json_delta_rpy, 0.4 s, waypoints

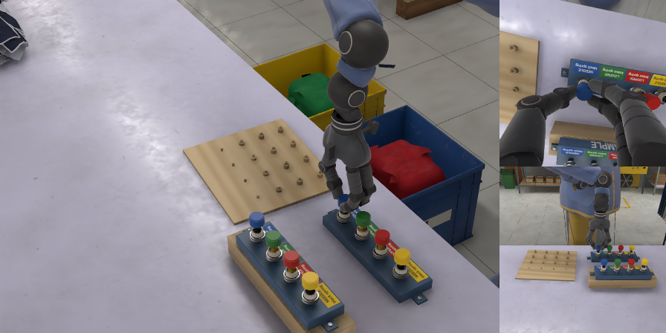R 578 -523 992, 0 1 -100, 53 85 1, 17, tips 0 -21 176, 15 19 178, -15 19 178. Base. Camera 1848 -161 2124, -71 -32 -62, -38 92 -4

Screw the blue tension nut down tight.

{"arm": {"position": {"x": -1.0, "y": 1.6, "z": 0.5}, "rotation": {"roll": 0.0, "pitch": 0.6, "yaw": -45.9}, "grip": 0.02, "thumb": {"thumb_x": 0.0, "thumb_y": 18.6, "thumb_z": -8.1}, "index": {"index_x": 0.0, "index_y": -12.3, "index_z": -4.9}, "middle": {"middle_x": 0.0, "middle_y": -13.8, "middle_z": -4.9}}}
